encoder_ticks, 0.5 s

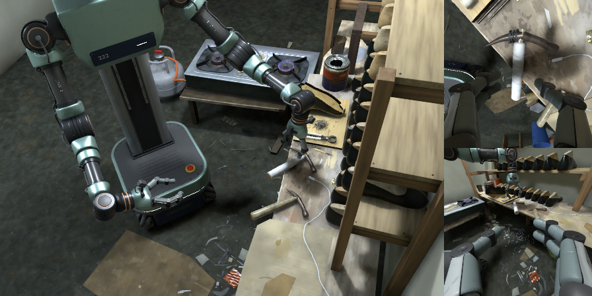R joints 23 2 58 77 -89 -9, 529 -26 202, 0 97 -26, 100 0 0, 51, tips 0 -35 145, 12 34 146, -12 34 146. L joints 21 30 61 -145 87 -7, 501 462 96, 1 -12 -99, 99 13 0, 55, tips 0 36 145, 12 -36 146, -12 -36 146. Torso joints 527. Camera 1352 -122 1281, -63 22 -75, 43 90 -10
2305,2068,2714,2920,1039,1947,51,0,-35,145,12,34,146,-12,34,146,2285,2395,2746,402,3035,1964,55,0,36,145,12,-36,146,-12,-36,146,527

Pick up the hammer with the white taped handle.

2305,2068,2713,2920,1039,1947,52,0,-35,145,12,34,146,-12,34,146,2329,2380,2584,388,2939,1880,46,0,33,145,12,-33,146,-12,-33,146,527
